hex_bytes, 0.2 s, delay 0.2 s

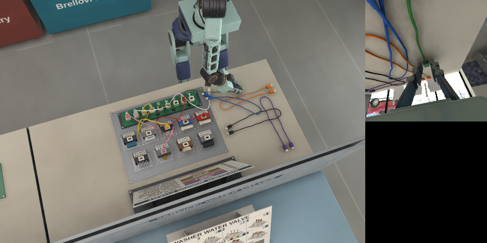R 341 1525 794, 63 77 15, -23 0 97, 24. Base. Camera 1550, 3 93 37, 100 -3 0

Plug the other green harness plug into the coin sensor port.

800800800800800800FDA800800800
